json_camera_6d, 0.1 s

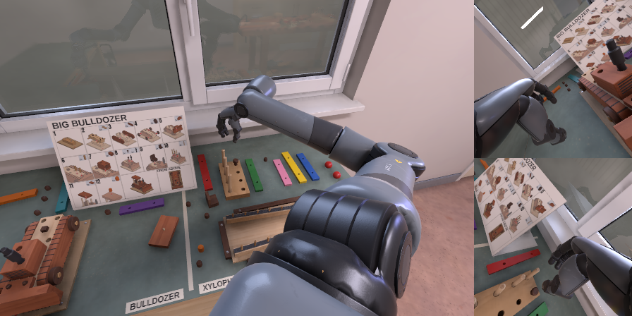R -25 -78 774, -1 74 67, -73 -46 51, 34, tips 17 22 124, 26 72 125, 6 72 125, -13 40 66. L -651 260 475, -8 48 87, 24 86 -45, 35, tips 17 -11 123, 27 -81 125, 6 -44 75, -13 -41 67. Base. Head -58 42. Camera 637, 0 -74 -67
{"right": {"position": [-0.025, -0.078, 0.774], "rotation": [-0.687, 0.485, -0.542, -0.727, -0.464, 0.506], "gripper": 0.034, "thumb": [0.017, 0.022, 0.124], "index": [0.026, 0.072, 0.125], "middle": [0.006, 0.072, 0.125], "ring": [-0.013, 0.040, 0.066]}, "left": {"position": [-0.651, 0.260, 0.475], "rotation": [0.969, -0.170, 0.181, 0.236, 0.860, -0.453], "gripper": 0.035, "thumb": [0.017, -0.011, 0.123], "index": [0.027, -0.081, 0.125], "middle": [0.006, -0.044, 0.075], "ring": [-0.013, -0.041, 0.067]}, "base": [0.000, 0.000, 0.000], "head": [-1.011, 0.732]}

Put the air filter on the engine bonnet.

{"right": {"position": [-0.012, -0.052, 0.812], "rotation": [-0.724, 0.465, -0.510, -0.690, -0.494, 0.529], "gripper": 0.034, "thumb": [0.017, 0.022, 0.124], "index": [0.026, 0.072, 0.125], "middle": [0.006, 0.072, 0.125], "ring": [-0.013, 0.040, 0.067]}, "left": {"position": [-0.652, 0.260, 0.475], "rotation": [0.969, -0.171, 0.181, 0.236, 0.860, -0.453], "gripper": 0.035, "thumb": [0.017, -0.010, 0.123], "index": [0.026, -0.080, 0.125], "middle": [0.006, -0.043, 0.075], "ring": [-0.013, -0.041, 0.067]}, "base": [0.000, 0.000, 0.000], "head": [-1.011, 0.732]}
